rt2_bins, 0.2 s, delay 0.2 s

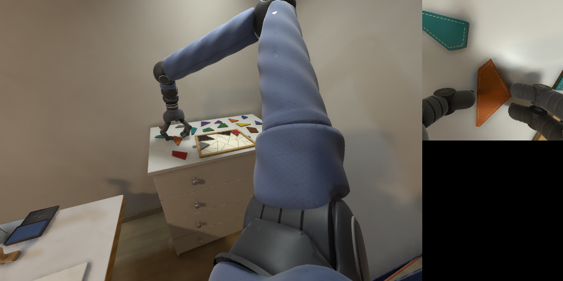R 702 -499 16, -1 -2 -100, -34 -94 2, 44, tips 0 -34 158, 15 32 160, -15 32 160. Base. Head -51 32. Camera 112 -78 433, 53 -66 -53, -78 -63 0

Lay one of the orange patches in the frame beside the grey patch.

0 128 128 126 128 128 128 181 128 128 128 128 128 128 128 128 128 128 128 128 128 128
